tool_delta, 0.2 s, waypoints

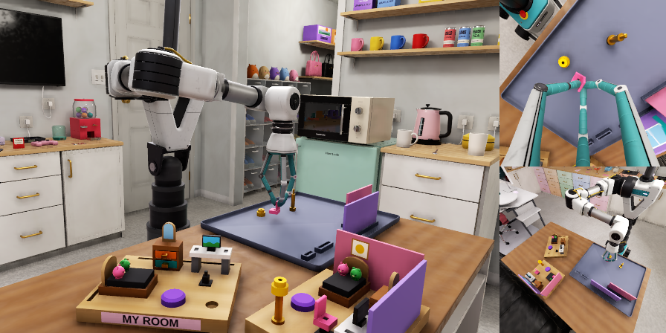R 96 314 1058, 0 100 0, 91 0 -40, 3, tips 0 -10 200, 5 4 199, -5 4 199. Base. Camera 374, 1 20 98, 100 -3 0

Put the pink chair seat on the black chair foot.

R451503462500500517497t500510497i492494496m509494496 B500500500
